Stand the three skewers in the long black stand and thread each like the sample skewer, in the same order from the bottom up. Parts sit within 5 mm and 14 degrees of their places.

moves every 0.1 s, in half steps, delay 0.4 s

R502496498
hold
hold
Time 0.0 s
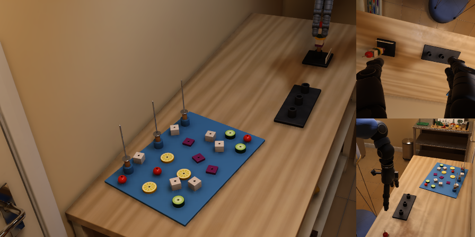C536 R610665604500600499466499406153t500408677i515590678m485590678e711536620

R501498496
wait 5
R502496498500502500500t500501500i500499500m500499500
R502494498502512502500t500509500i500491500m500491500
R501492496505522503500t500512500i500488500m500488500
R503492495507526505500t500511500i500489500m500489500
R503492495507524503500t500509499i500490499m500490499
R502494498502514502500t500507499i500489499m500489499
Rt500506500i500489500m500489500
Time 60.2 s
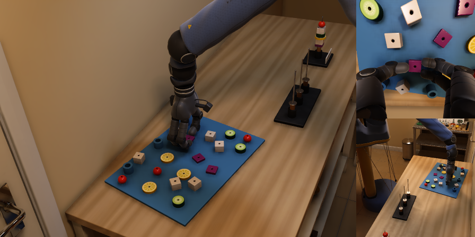C536 R491722524499600499452499412026t500474658i515522660m485522660e572565484

R549456526500468500500
R558462531502464500500
R558464533502464500500e508470482
R558464533500464500500e506472482
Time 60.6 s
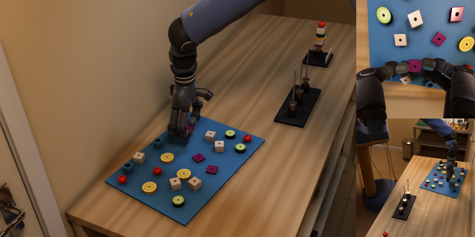C536 R492712525499600499454499411026t500474658i515522660m485522660e576558482

R558464533500464498500
R560462532500464498500
R558462533500464500500
R560464532500464500500
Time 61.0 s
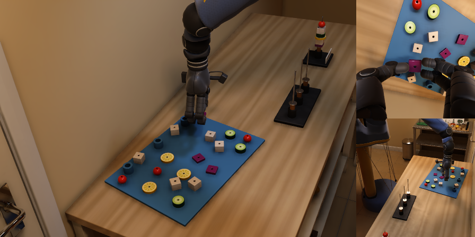C536 R503704531499600500478499403026t500474658i515522660m485522660e580549478

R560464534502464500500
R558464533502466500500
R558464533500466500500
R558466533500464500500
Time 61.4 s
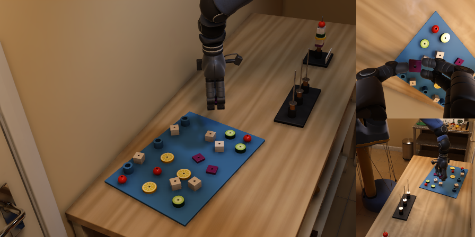C536 R515697539500600499504499400026t500474658i515522660m485522660e584542473

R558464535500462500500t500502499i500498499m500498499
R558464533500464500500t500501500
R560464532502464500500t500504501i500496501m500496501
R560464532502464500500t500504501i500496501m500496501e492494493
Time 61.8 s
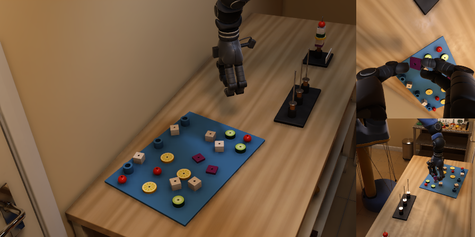C536 R527690546500600499530499405024t500475658i515521660m485521660e587536469

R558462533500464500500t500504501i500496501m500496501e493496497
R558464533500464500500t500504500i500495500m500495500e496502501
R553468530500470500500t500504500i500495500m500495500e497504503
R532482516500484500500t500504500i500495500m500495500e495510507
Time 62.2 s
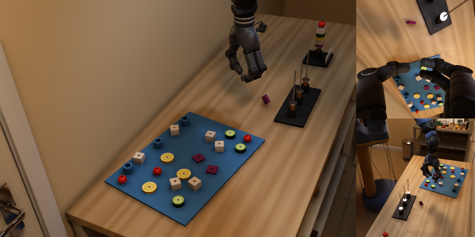C536 R538684552500600499552499414021t500477658i515520659m485520659e589531466

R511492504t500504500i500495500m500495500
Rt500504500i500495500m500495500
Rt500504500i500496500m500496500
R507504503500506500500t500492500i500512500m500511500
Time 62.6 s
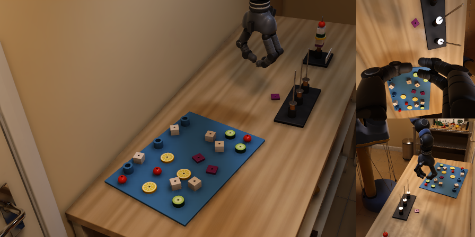C536 R551676560500600499574500433009t500482659i515514660m485514660e589528463

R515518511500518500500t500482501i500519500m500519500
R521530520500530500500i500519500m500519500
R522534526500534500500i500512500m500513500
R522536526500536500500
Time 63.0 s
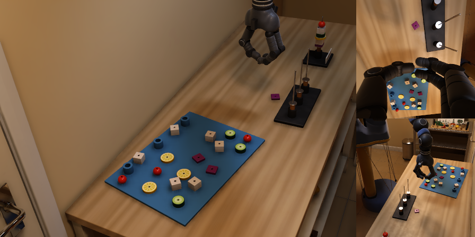C536 R552676561500600499575500434000t500486659i515509660m485509660e589528463

R523536524500536500500
R523536524502536500500t500500499
R523536524502534500500
R524534526500534500500
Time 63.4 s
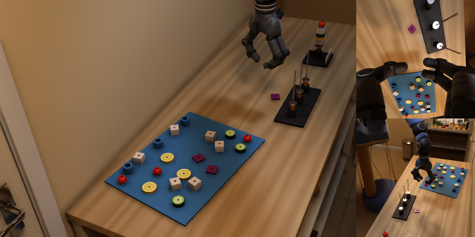C536 R555681565500600499562499422035t500470660i515527660m485527660e592534469

R524536526500536500500
R524536526500536500500
R523536524502536500500
R521534524502534500500
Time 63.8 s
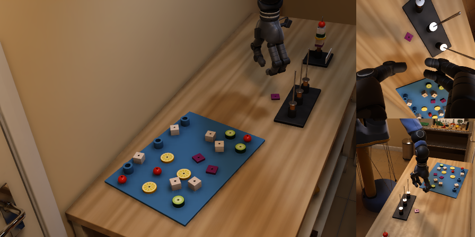C536 R560690571500600499540499408038t500469659i515529660m485530660e597541475

R523536524500534498500
R521536524500534498500
R519538523502534500500
R516534517502526500500
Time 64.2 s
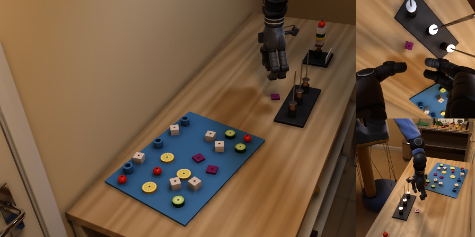C536 R564698577499600499514499401038t500469659i515529660m485530660e601550482

R512530508500514500500
R504520501
hold
R502498498
